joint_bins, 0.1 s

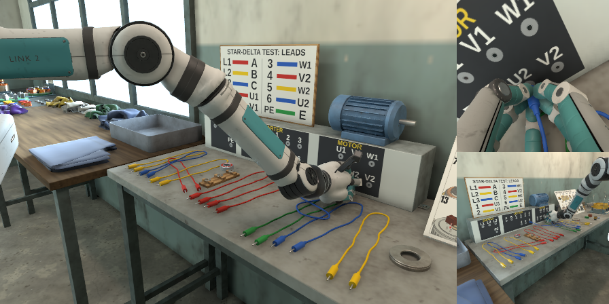R joints 10 80 57 132 38 31, 935 -45 41, 91 29 -31, -29 -10 -95, 9, tips 0 -12 146, 11 -3 147, 7 10 147, -7 10 147, -12 -3 148. Torso joints 701. Camera 290 -667 403, 40 86 -31, 91 -42 -1

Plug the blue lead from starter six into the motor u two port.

128 130 125 127 127 130 71 128 134 120 122 130 115 124 122 116 132 123 115 135 130 115 128
